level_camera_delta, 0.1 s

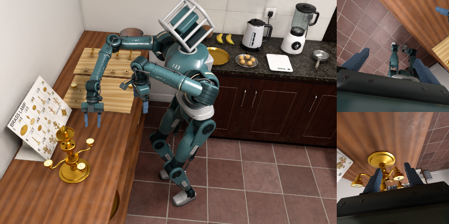R -354 1225 1188, -1 85 -52, 100 -1 -3, 54. L -87 964 1088, 0 100 0, -41 0 91, 110. Base. Camera 1407, 3 68 73, 100 -4 0

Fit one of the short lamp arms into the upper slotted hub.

R504505570504499499500 L500500500500500500500 B500500500
